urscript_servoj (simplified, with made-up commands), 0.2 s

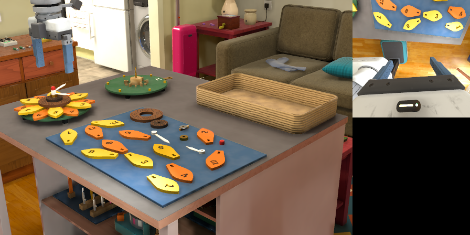R joints 56 -1 117 0 64 -60, 270 -315 306, 0 0 -100, 6 -100 0, 101. Torso joints 486. Base. Camera -452 -1345 625, 71 61 -36, 65 -76 -2
servoj([0.9819, -0.0213, 2.0447, -0.0014, 1.1171, -1.0425])
rq_move(21)
set_torso([0.486])
set_base([0.000, 0.000, 0.0000])

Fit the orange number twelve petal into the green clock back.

servoj([0.8943, -0.0017, 2.0671, -0.0013, 1.0752, -1.0945])
rq_move(102)
